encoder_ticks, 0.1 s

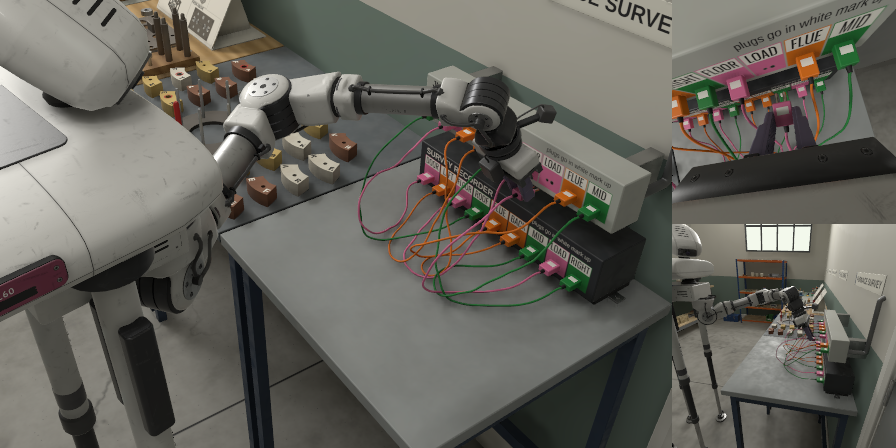R joints -29 104 80 93 -81 -81 -54, 840 -199 213, 48 -11 -87, -22 -98 0, 24. Torso joints 621. Base. Camera -122 -757 941, 54 58 -60, 73 -68 0
1720,3227,2955,3108,1130,1122,1434,24,621,0,0,2048

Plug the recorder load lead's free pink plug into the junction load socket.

1750,3226,2976,3054,1150,1126,1424,0,621,0,0,2048
